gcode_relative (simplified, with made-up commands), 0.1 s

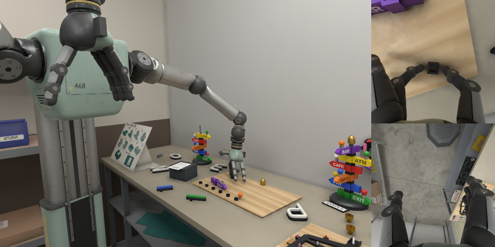R 444 -195 486, 0 0 -100, 0 100 0, 126, tips 0 -75 145, 23 74 147, 0 74 147, -23 74 147. L 274 684 26, -10 -10 -99, -73 68 0, 36, tips 0 28 145, 23 -102 129, 0 -26 146, -23 -102 129. Base. Camera 880 -448 485, -63 77 -13, 78 63 -4

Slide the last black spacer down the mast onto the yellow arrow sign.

T2 G91 G1 X0.0 Y0.0 Z0.0 A0.0 B0.0 C0.0 S35.3
T2 M100 (thumb) 0.0 -2.3 -0.5
T2 M100 (middle) 0.0 1.2 -0.8
